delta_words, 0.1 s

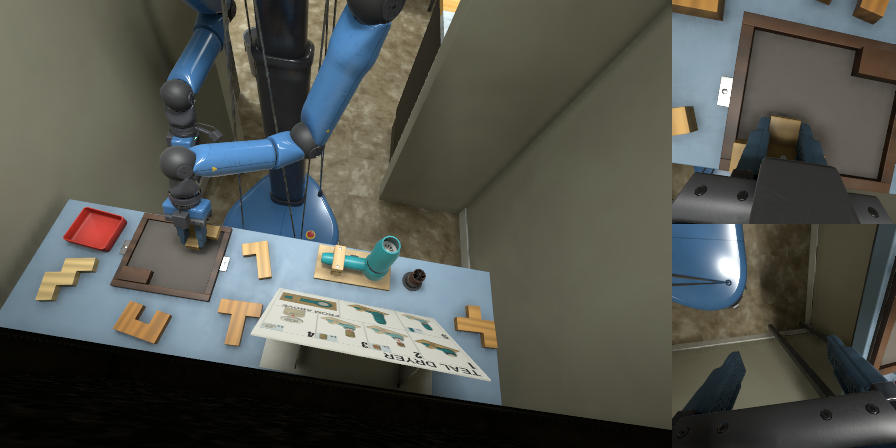R -338 810 561, -5 94 -33, 6 -33 -94, 94. L -279 783 328, -5 92 -38, -99 0 13, 33. Base. Camera 834, 10 89 45, 99 -12 0

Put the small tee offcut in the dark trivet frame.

R right 0 L right 2 down 2 close 33
